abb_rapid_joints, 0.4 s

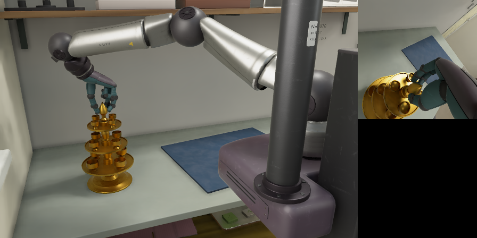R joints -29 68 54 46 101 -105 -55, 559 379 271, 0 0 -100, 47 -88 0, 23, tips 16 27 125, 24 65 126, 6 65 126, -10 42 56, -22 42 51. Torso joints 831. Base. Camera -417 456 569, 89 -31 -34, -33 -94 -1
MoveAbsJ [-28.8,67.9,53.8,46.4,101.3,-104.6,-54.6], vmax, fine, tool0;
g_MoveTo 22.7;
Set_thumb [15.6,27.2,124.9];
Set_index [24.2,64.7,125.9];
Set_middle [5.6,65.1,126.3];
Set_ring [-9.8,42.5,55.9];
Set_little [-21.6,42.1,51.3];
Set_torso [830.9];
Set_base [0.0,0.0,0.0];

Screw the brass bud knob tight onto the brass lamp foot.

MoveAbsJ [-12.0,58.3,60.6,76.7,90.6,-74.3,-83.4], vmax, fine, tool0;
g_MoveTo 33.8;
Set_thumb [14.8,22.5,123.9];
Set_index [24.1,70.7,124.7];
Set_middle [5.6,70.6,125.2];
Set_ring [-9.7,40.3,62.3];
Set_little [-20.6,38.8,55.4];
Set_base [-0.2,0.1,0.0];
